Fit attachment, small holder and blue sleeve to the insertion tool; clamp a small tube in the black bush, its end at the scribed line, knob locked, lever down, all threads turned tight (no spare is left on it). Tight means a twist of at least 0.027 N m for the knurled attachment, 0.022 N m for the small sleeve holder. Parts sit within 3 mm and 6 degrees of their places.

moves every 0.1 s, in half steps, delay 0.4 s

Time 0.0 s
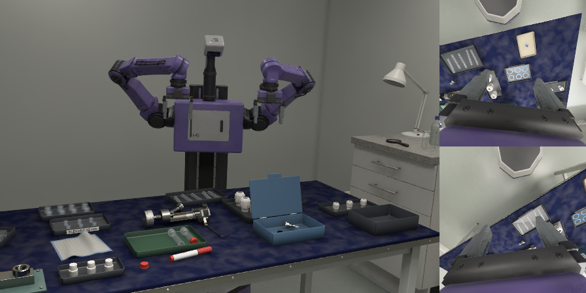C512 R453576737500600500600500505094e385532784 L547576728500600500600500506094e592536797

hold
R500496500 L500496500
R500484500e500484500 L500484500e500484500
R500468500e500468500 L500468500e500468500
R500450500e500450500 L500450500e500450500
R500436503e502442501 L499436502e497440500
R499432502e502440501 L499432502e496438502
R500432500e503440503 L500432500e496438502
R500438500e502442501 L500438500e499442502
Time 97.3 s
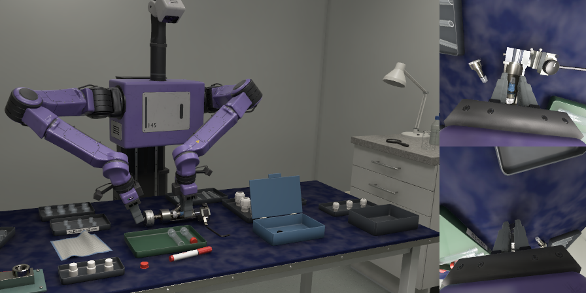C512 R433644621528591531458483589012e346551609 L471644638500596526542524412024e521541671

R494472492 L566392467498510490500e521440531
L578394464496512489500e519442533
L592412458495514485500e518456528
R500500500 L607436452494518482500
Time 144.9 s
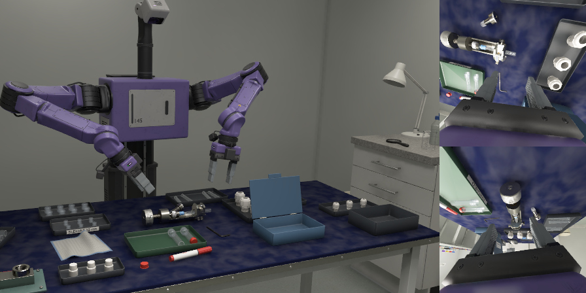C512 R440622628560579514458516589070e330548635 L499617645484598492589517542059e530528722

done
